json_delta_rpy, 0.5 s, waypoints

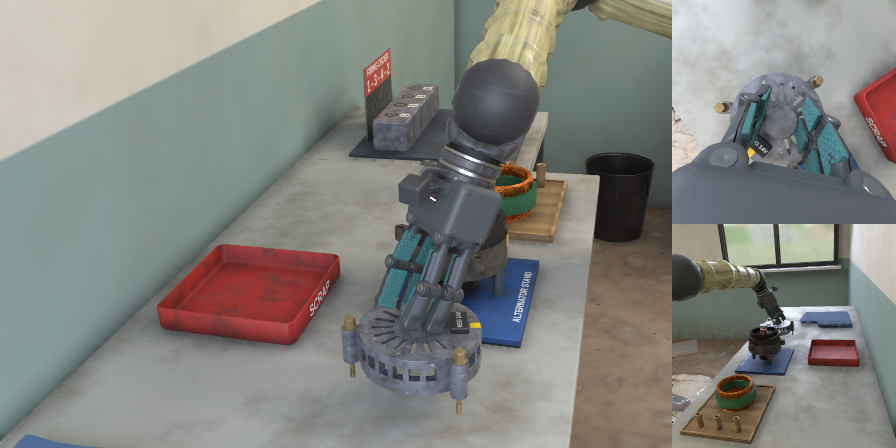R 827 99 882, 41 17 -90, 39 -92 0, 42. Camera 893 836 1318, 1 -91 -41, -100 2 -6

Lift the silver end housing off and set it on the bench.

{"arm": {"position": {"x": -0.7, "y": -1.4, "z": -22.9}, "rotation": {"roll": 0.0, "pitch": 0.4, "yaw": -1.0}, "grip": 0.29}}
